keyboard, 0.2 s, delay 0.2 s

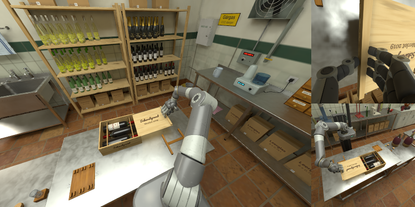R 103 756 734, -36 92 -14, -86 -39 -33, 14, tips 0 -20 175, 30 17 178, 0 17 179, -30 17 178. Base. Camera 890, 0 64 77, 100 0 0

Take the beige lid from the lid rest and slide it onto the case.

> a12 f3 s4 j1 x14
